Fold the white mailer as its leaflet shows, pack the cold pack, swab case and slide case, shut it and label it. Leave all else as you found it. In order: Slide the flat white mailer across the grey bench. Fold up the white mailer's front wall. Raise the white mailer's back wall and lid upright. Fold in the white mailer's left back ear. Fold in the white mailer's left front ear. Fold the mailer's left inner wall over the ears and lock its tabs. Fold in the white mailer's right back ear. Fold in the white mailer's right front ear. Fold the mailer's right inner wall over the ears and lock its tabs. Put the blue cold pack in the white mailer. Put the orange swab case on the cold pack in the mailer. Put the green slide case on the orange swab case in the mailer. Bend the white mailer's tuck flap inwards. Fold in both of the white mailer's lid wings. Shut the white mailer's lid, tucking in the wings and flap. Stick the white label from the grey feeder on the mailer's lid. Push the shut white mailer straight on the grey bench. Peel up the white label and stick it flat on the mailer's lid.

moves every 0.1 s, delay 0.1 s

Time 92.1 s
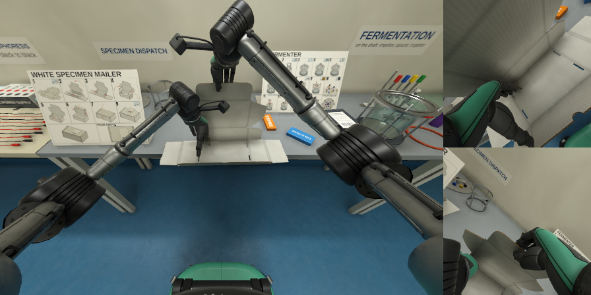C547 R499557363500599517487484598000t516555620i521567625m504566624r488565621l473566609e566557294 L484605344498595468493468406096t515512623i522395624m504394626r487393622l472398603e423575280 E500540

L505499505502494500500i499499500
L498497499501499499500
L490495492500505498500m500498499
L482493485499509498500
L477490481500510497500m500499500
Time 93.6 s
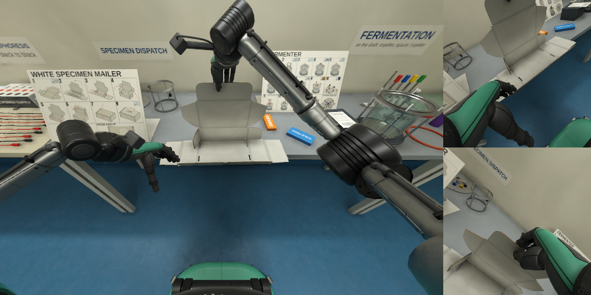C547 R499557363500599517487484598000t516555620i521567625m504566624r488565621l473566609e566557294 L460600307530593479478485404096t515512623i521394624m504394625r487393622l472397603e382566236 E500540

L499530499502495495500
R500505501 L498527505503495496500
L498517515503496499500
L500508524503498501500
L501502528502498503500
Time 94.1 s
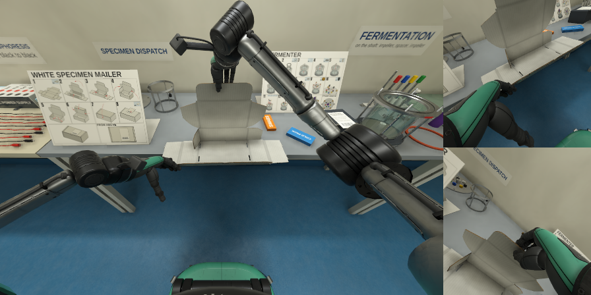C547 R499558363500599517487484598000t516555620i521567625m504566624r488565621l473566609e566557294 L460612309538592486484491402096t515512623i521394624m504394625r487393622l472397603e380565228 E500540

Rt502514492r500497499 L502500527502498504500
L505499525502498506500
L509498523501497507500
R500504500 L514496520501497509500
L518495516501497511500
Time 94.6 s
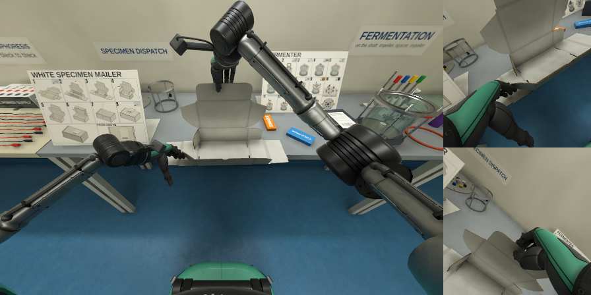C547 R499558363500599517487484598000t517554620i521567625m504566624r487565621l473566609e566557294 L462612323529595490489493401096t515512623i521395624m504394625r487393622l472397603e389577239 E500540

L521494511501497513500
L524493508501498513500i501498499
L525494504500498511500
L524495501499498509500e524503528
L523496497499498508500i501500500e521501524
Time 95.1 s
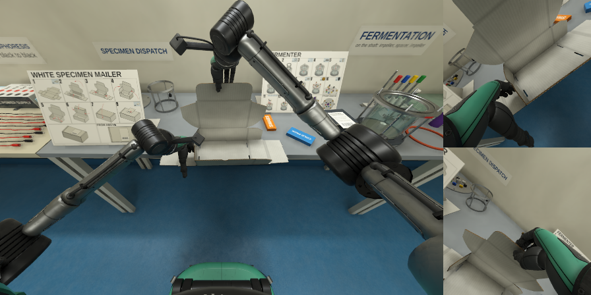C547 R499558363500599516487484598000t517554620i521567625m504566624r487565621l473566609e566557294 L472610327509599491495492400096t515512623i521394624m504394625r487393622l472397603e402584256 E500540

L521496496498498506500i501503501e521502520
L519497494497497503500i500504501e519503514
L517498493497497501500i500505501
L514499492498497501500i500506502
L512500493498498500500i500507502
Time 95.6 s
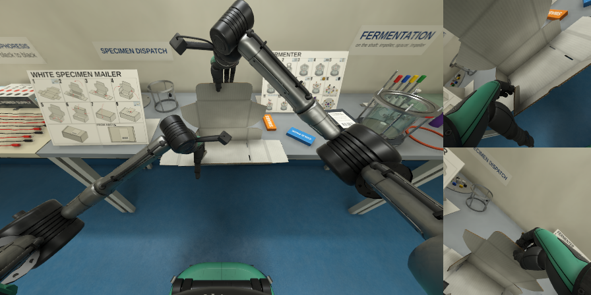C547 R499557363500599516487484598000t517554620i521567625m504566624r487565621l473566609e566557294 L483607324500599487502487401096t515512623i521399625m504394625r487393622l472397603e413585265 E500540

L508500496499499500500i500507502
Li501504501
hold
hold
L500500500
Li500501500
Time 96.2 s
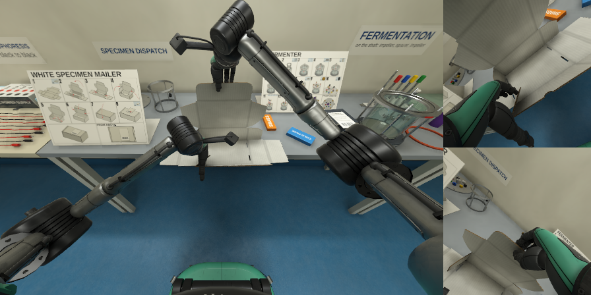C547 R499557363500599516487484598000t517554620i521567625m504566624r487565621l473566609e566557294 L486607323500599487503487401096t515512623i521404627m504394625r487393622l472397603e416586267 E500540

hold
hold
Li500499500
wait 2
Li500501500
hold
Rt501513493r501496499
Li500502500
Li500502501
Li500502501
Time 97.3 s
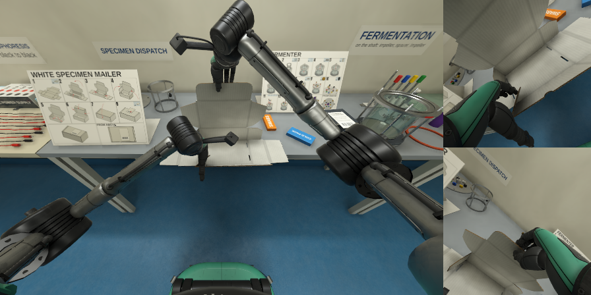C547 R499557363500599516487484598000t517554620i521567625m504566624r488565621l473566609e566557294 L486607323500599487503487401096t515512623i521404626m504394625r487393622l472397603e416586267 E500540

hold
Li500499499
L500500500
Li500498499
Li500501501
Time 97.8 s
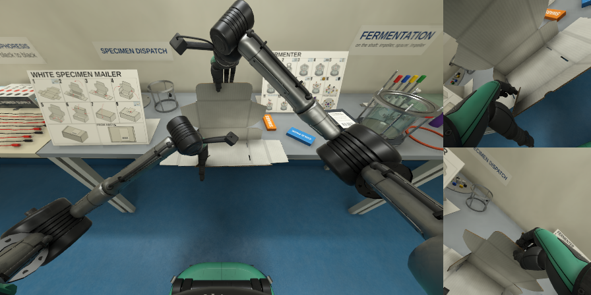C547 R499557363500599516487484598000t517554620i521567625m504566624r488565621l473566609e566557294 L486607323500599487503487401096t515512623i521404626m504394625r487393622l472397603e416586267 E500540

Li500502501
hold
Li500500499
Li500499499
Li500499500
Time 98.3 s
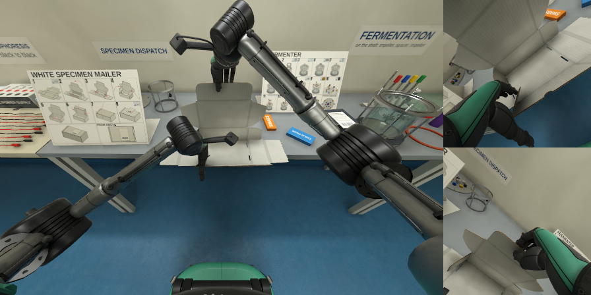C547 R499557363500599516487484598000t517554620i521567625m504566624r488565621l473566609e566557294 L486607323500599487503487401096t515512623i520404627m504394625r487393622l472397603e416586267 E500540

hold
hold
Li501501500
hold
hold
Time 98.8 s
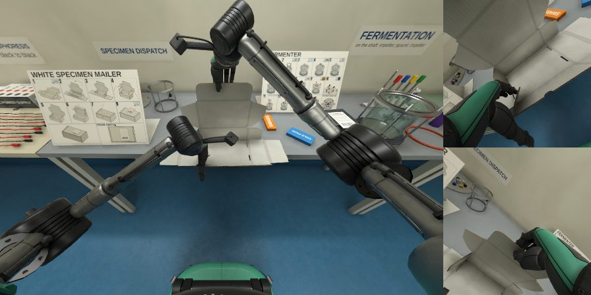C547 R499557363500599516487484598000t517554620i521567625m504566624r488565621l473566609e566557294 L486607323500599487503487401096t515512623i520402626m504394625r487393622l472397603e416586267 E500540

hold
Li501501500
hold
Li500502500
Li500502501
Li500502501
Li500503501
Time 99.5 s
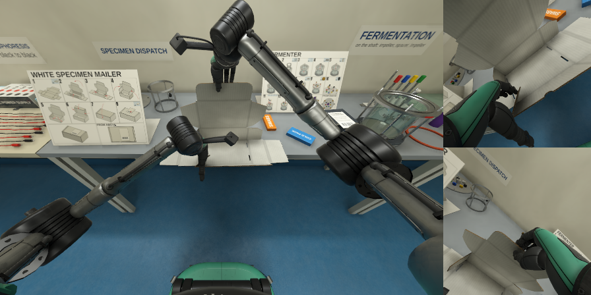C547 R499557363500599516487484598000t517554620i521567625m504566624r488565621l473566609e566557294 L486607323500599487503487401096t515512623i521403626m504394625r487393622l472397603e416586267 E500540

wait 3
Li500501500
hold
hold
Li500499500
hold
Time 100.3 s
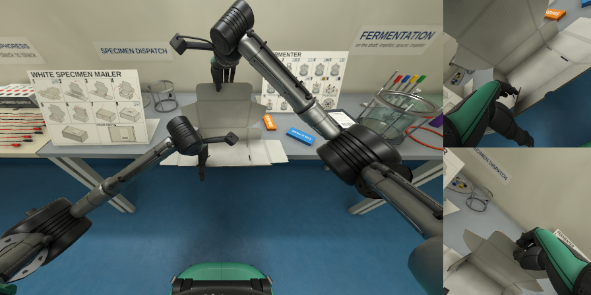C547 R499557363500599516487484598000t517554620i521567625m504566624r488565621l473566609e566557294 L486607323500599487503487401096t515512623i521405627m504394625r487393622l472397603e416586267 E500540

Li499501500
Li499500500
hold
hold
Li501500500
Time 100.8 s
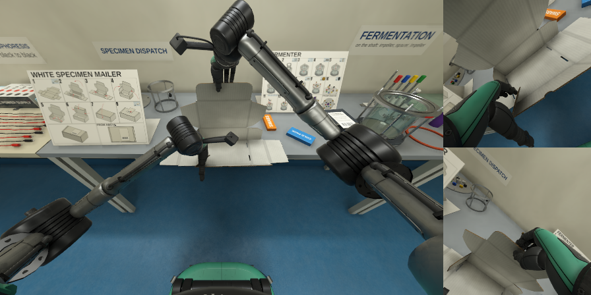C547 R499557363500599516487484598000t517554620i521567625m504566624r488565621l473566609e566557294 L486607323500599487503487401096t515512623i521402626m504394625r487393622l472397603e416586267 E500540

hold
hold
Li501499500
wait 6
Li500499499
hold
hold
Li500502501
Li500504501
Li500504501
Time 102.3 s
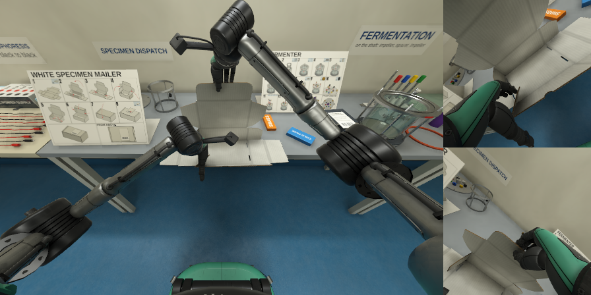C547 R499557363500599516487484598000t517554620i521567625m504566624r488565621l473566609e566557294 L486607323500599487503487401096t515512623i521401626m504394625r487393622l472397603e416586267 E500540

hold
Li500502501
Li500502501
Li500501500
Li500500499
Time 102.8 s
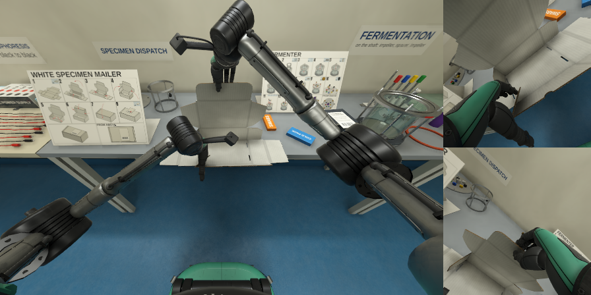C547 R499557363500599516487484598000t517554620i521567625m504566624r488565621l473566609e566557294 L486607323500599487503487401096t515512623i521404627m504394625r487393622l472397603e416586267 E500540

Li500499499
L500499501i500500501
L497495508498503500500i500502501
L493491515497506500500i501501500
L488486519498508500500i501499499
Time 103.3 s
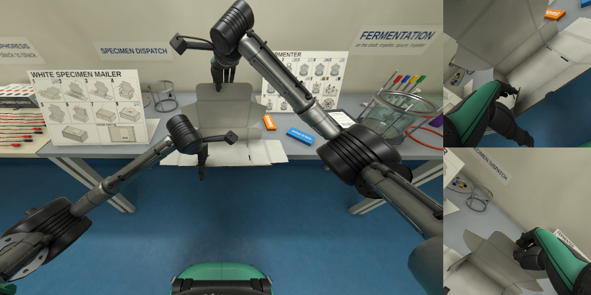C547 R499557363500599516487484598000t517554620i521567625m504566624r488565621l473566609e566557294 L485606324500599485502485401096t515512623i520404627m504394625r487393622l472397603e416585267 E500540

R500505500 L482483520499510500500i501493498
L474482516501512500500i500491498
R500504500 L469485510504512499500i500493498
Rt501512494m500495499r500496498 L468497498510508498500i500496499
L469509485516503497500
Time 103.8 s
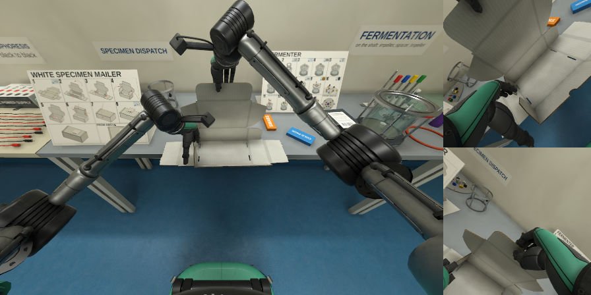C547 R499557363500599516487484598000t517554620i521567625m504566624r488565621l473566609e566557294 L474598333497599486483486403096t515512623i521396624m504394625r487393622l472397603e408579267 E500540

L471514478519500496500
L473515477519500496500
L473516477518500496500e458469441
L473515478518499496500e462455447
L475515480518499497500e470445461
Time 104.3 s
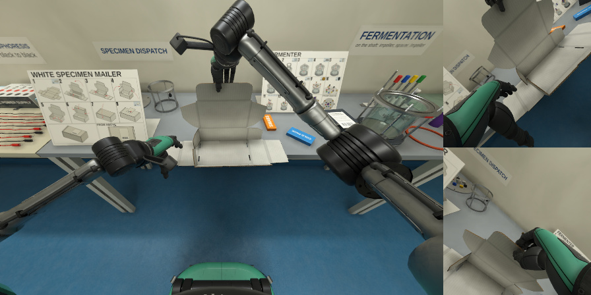C547 R499557363500599516487484598000t517554620i521566625m504566624r488564620l473566609e566557294 L458605323504598519480519404096t515512623i521394624m504394625r487393622l472397603e385572237 E500540

L477515481517500497500e478440477
L482520483516501497500e487458486
Rt501514493i499486496r500497499 L486526487516501496500e497489488
R500505501 L487532491517499496500e505521479
L489539494518499496500e515546467
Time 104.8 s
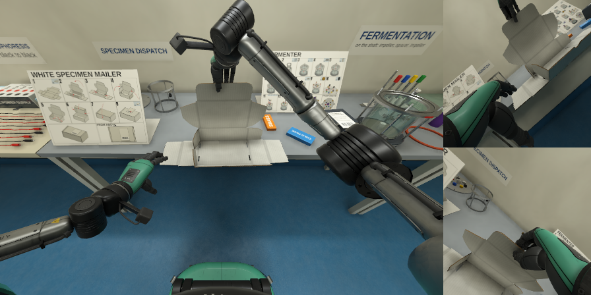C547 R499557363500599516487484598000t517554621i521566625m504566624r488564620l473566609e566557294 L447614314510586549482550415096t515512623i521394624m504394625r487393622l472397603e375550224 E500540

L492543496518499496500e524557463
R500504500 L493545495518499497500e528553471
L495540498517499497500
L497531505514499497500
R500505500 L499520514510499498500
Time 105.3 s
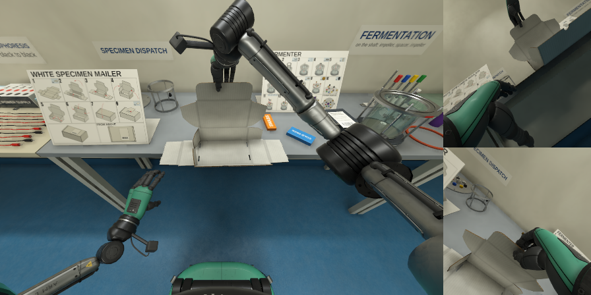C547 R499557363500599516487484598000t516554621i521566625m504566624r488565620l473566609e566557294 L443635312514565575488576436096t515512623i521394624m504394625r487393622l472397603e387575209 E500540

L501508521505499499500
R500504500 L501502525502498500500
L500500526501498500500
R500505500 L499494521
L499485512500501500500
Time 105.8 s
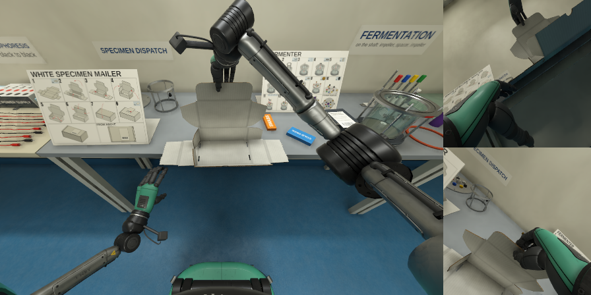C547 R499557363500599516487484598000t516554621i521567625m504566624r488565620l473566609e566557294 L443641323513556581491583444096t515512623i521394624m504394625r487393622l472397603e395586215 E500540

L499479504
L499477501499502500500m500499500
L500476501498503500500
L503474501498504500500
L505473501497505500500e490485496
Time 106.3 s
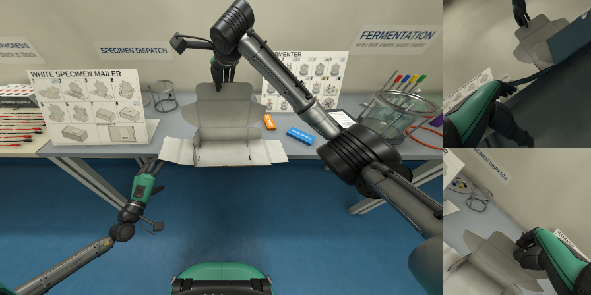C547 R499557363500599517487484598000t516554621i521567625m504566624r488565620l473566609e566557294 L443630327516558580489582443096t515512623i521394624m504394625r487393622l472397603e390581215 E500540

L507472502496507499500e490485497
L509473502495507499500
L512474503495505499500
R500504501 L515475504495503499500
L518477504495502499500i500498499
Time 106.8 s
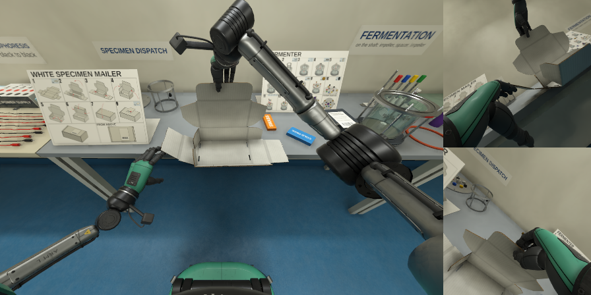C547 R499557363500599516487484598000t516554621i521567625m504566624r488565620l473566609e566557294 L447616327525563573484577438096t515512623i521395624m504393625r487393622l472397603e385573214 E500540

R500505500 L520478504495501498500
L522481503495499497500
R500504500 L524485502496498497500
L524487501497497498500
R500505500 L522489500497495497500
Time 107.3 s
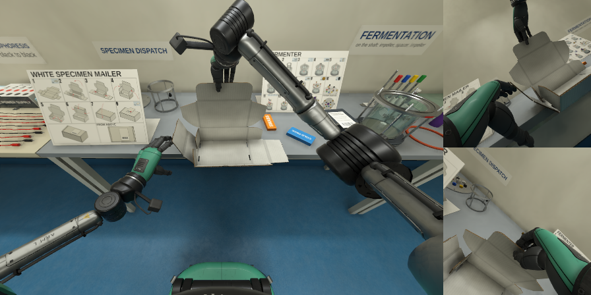C547 R499557363500599517487484598000t516554621i521567625m504566624r488565620l473566609e566557294 L457606329527568568487572432096t515512623i521394624m504393625r487393622l472397603e384572221 E500540

L519493500497492497500i500501500
L520496500498490496500i500502500
R500504500 L522497499498487495500i501503501
L524497499497486494500i501504501
R500505500 L523497500497486495500i501505502e538534508
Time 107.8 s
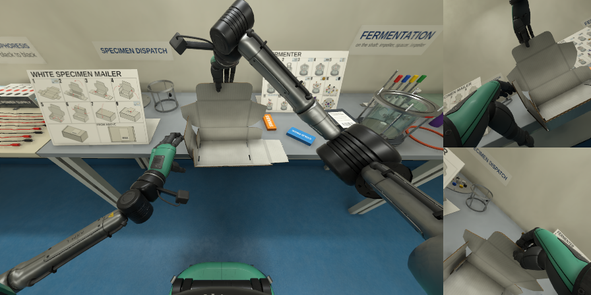C547 R499557363500599516487484598000t516554621i521567625m504566624r488565620l473566609e566557294 L470601329521570569504569428096t515512623i520396624m504393625r487393622l472397603e394585225 E500540

Rm500495498r500498499l500499500 L519497502497488496500i501506502
L515497506498492497500i500506502
L510498510498496498500i500506501
L506499512497498499500i500504501
L503499514497500499500i501503501
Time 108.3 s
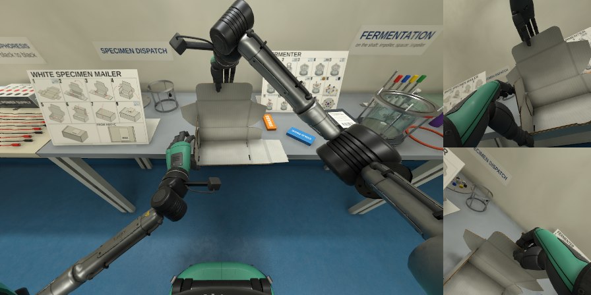C547 R499557363500599517487484598000t516554621i521567625m504566624r487565620l473565609e566557294 L479600331513572569523565428096t515513623i521404626m504393625r487393622l472397603e410598230 E500540

L502499514498500499500i501501500
L502499513498500499500i501500500
L503500512t501498501
L502499509499500499500i501498500
L502500505i501500500
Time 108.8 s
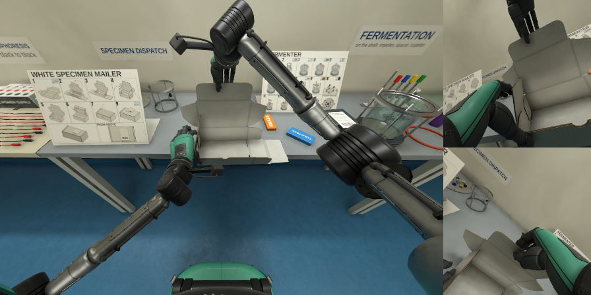C547 R499557363500599517487484598000t516554621i521567625m504566624r487565620l473565609e566557294 L480599337514574566524562425096t515514622i521406627m504393625r487393622l472397603e414600236 E500540

Lt501496501i501499500
hold
L500500501t502497501i501498500
Lt502497501
Li501499499
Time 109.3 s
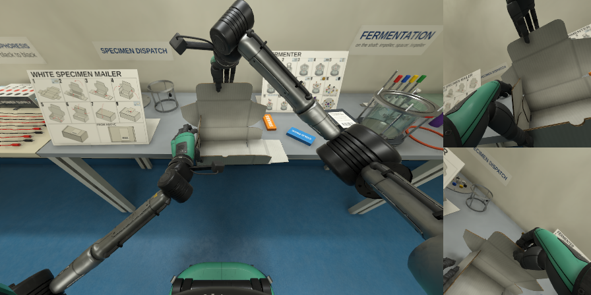C547 R499557363500599517487484598000t516554621i521567625m504566624r487565620l473565609e566557294 L480599339514574565525561425096t514513623i521403627m504393625r487393622l472397603e415600237 E500540

Li500499499
Li500498499
Lt502497500i500500501
Lt502496500i501502501
Li501501500
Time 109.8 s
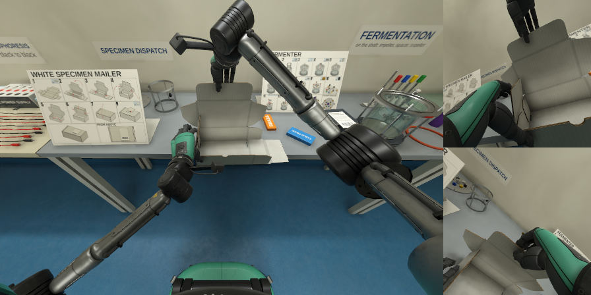C547 R499557363500599517487484598000t516554621i521567625m504566624r487565620l473565609e566557294 L480599339514575565525561425096t515512623i520401626m504393625r487393622l472397603e415600237 E500540

Li501500499
Rt501514492r500499500l500501500 Lt501497501i501496498
Lt501497501i501494498
Li501492497
Li502491497
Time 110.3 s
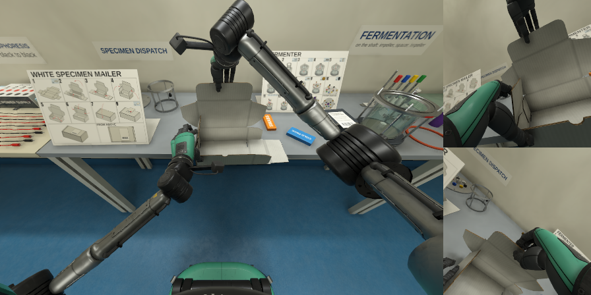C547 R499557363500599517487484598000t516554620i521567625m504566624r487565621l473566609e566557294 L480599338514574565525561425096t516510623i520402627m504393625r487393622l472397603e415600237 E500540

Lt500497501i502491497
Li502491497
Li501492497
Lt500498500
Li500496498
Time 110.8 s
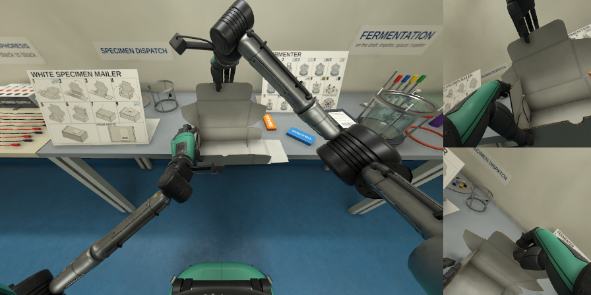C547 R499557363500599517487484598000t516554620i521567625m504566624r487565621l473566609e566557294 L480599338514574565525561425096t516510623i522393624m504393625r487393622l472397603e415600237 E500540

hold
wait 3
Li501497499
hold
hold
Lt499498501
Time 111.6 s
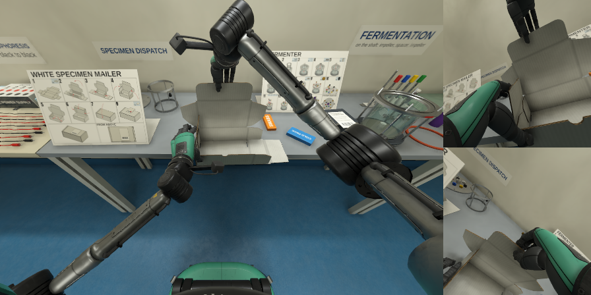C547 R499557363500599517487484598000t516554620i521567625m504566624r487565621l473566609e566557294 L480599338514574565525561425096t516510622i521391623m504393625r487393622l472397603e415600237 E500540

Li500501500
hold
Li500502500
Li500502501
hold
Li500503501
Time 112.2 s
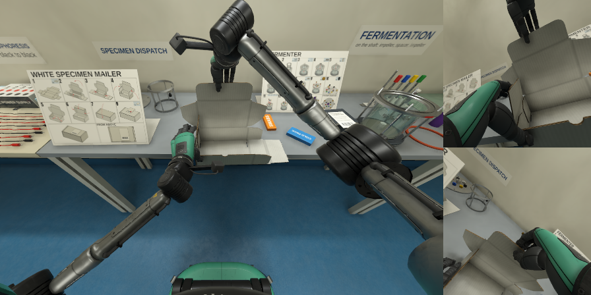C547 R499557363500599517487484598000t516554620i521567625m504566624r487565621l473566609e566557294 L480599338514574565525561425096t515510623i521392623m504393625r487393622l472397603e415600237 E500540

hold
L501501503500500501500
L502501506499501502500i501502500
L503501507497502504500i501504501
L506501507495504507500t500498500i501505502
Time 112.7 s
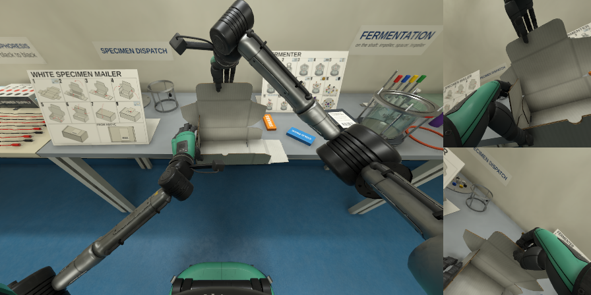C547 R499557363500599517487484598000t516554620i521567625m504566624r487565621l473566609e566557294 L481599340513575564523561424096t515510623i521395624m504393625r487393622l472397603e415600238 E500540

L508502506493506511500i501506502
L510503506492507513500t501498500i501506502e500492523
L510504506490508513500i501506501
L510505506489508513500t502498501i501506502
L510507506487507512500t502498501i501506502
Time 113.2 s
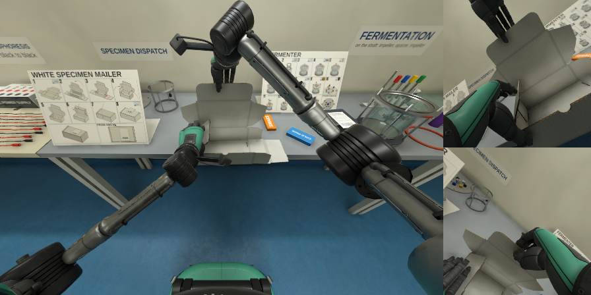C547 R499558363500599517487484598000t516554620i521567625m504566624r487565621l473566609e566558294 L484600342503585552502552414096t514510623i521402626m504393625r487393622l472397603e416597248 E500540

L509509506486506512500t502497501
L507510506487504513500i501501500
L506511505488502514500t501498500i501499499
L505511504490501515500i501497499
L503511503492500516500
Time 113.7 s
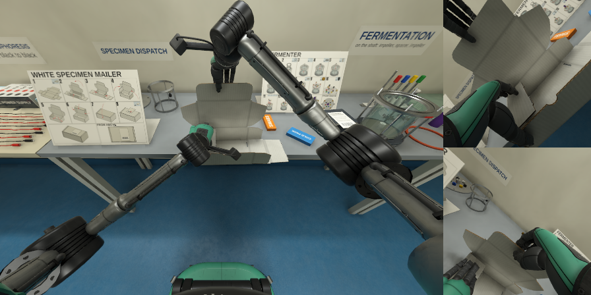C547 R499558363500599517487484598000t516554620i521567625m504566624r487565621l473566609e566558294 L487605344487593534487532406095t516510623i521406627m504393625r487393622l472397603e422594260 E500540

L500510499495502513500i500500501
L496507492499508503500i500500501
L492505486502513495500i500500499
L491504484503514492500t499500501i500501500
R500504500 L492503485502513492500t499503500i500499499
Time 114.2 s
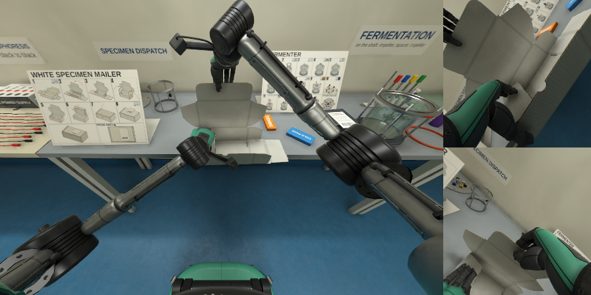C547 R499557363500599517487484598000t516554620i521567625m504566624r487565621l473566609e566557294 L485608340480593532471526408096t516508623i521401626m504393625r487393622l472397603e420593260 E500540

L494503488501510493500t499504500i500497499
L496503492501507495500i501495498e481493489
Li501495498
R500505500 Li501495498
Li501495498
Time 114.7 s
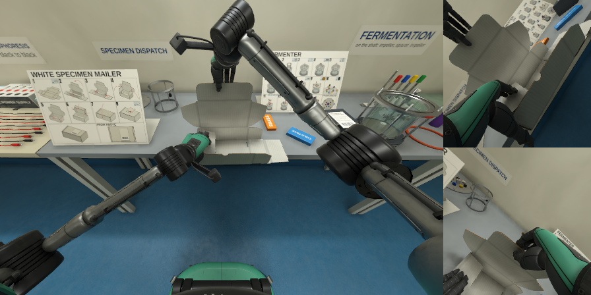C547 R499557363500599516487484598000t516554620i521567625m504566624r487565621l473566609e566557294 L484609335493593537462532413096t515513623i521399626m504393625r487393622l472397603e408590252 E500540

Li501494498
Rt502521488i500481493m500492497r500497499l500499500 L499501499500503500500t500495501i500502500m500506500r500505500l500504502
Rt503522487i500480493m500491497 L496501497501510499500i500504500
L494502495502515499500t500495501m500506500r500504500l500505502
Rt502522486 L494502496502516499500t500493500m500506500r500504500l500505502
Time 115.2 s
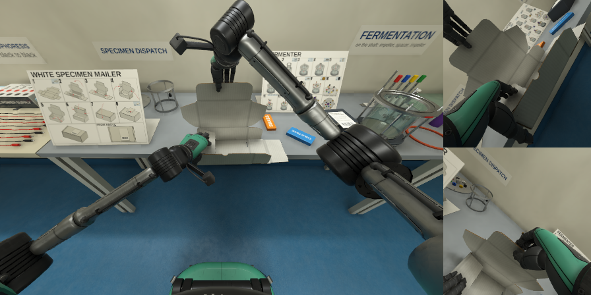C547 R499557363500599517487484598000t516554620i522566625m504566624r487565620l473565609e566558294 L483609334498592538454533418093t515508624i521401626m504398625r487398622l473403606e404588250 E500540

L495501500501517499500i500500499m500506500r500504500l500505502
L495501505500517499500t500495500i500497499m500506500r500504500l500506502
L496501509500517499500t499494500i500494498m500501500r500504500l499505501
L496500510501517499500t499493500r500504500l499503500
L497500511501517499500t500494500r500504500l499499499
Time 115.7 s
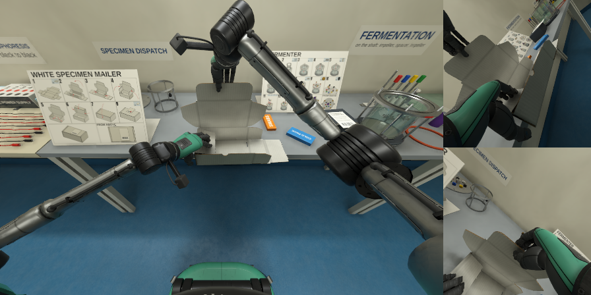C547 R499557363500599517487484598000t516554620i522566625m504566624r487565620l473565609e566558294 L481609336512591539431536437081t515498624i521401626m504404625r488404622l473416611e393578249 E500540

L498500511500517499500t500494500r500504500l499497498
L498500512501516499500t500494500m500500501r500504500l499496498
L498500513503515500500t500495500r500504500
R499503500499500500500 L499501513504515501500t500495500r500505500l499492498
R499501499500500500500e504497500 L499501513505514501500t500496500r500505500
